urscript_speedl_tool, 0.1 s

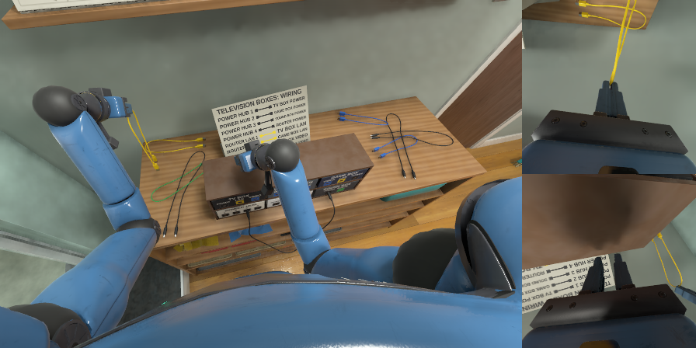R -58 537 388, -47 73 49, -82 -17 -54, 22. L -396 425 487, -6 67 74, -100 0 -8, 2. Base. Camera 758, 0 85 53, 100 0 0

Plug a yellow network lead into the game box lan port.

speedl(in_tool([0.000, 0.000, 0.000, 0.00, 0.00, 0.00]), a=5) # right
rq_move(196) # right
speedl(in_tool([0.110, 0.029, 0.093, -0.15, 0.17, -0.13]), a=5) # left
rq_move(254) # left
set_base([0.000, 0.000, 0.00])
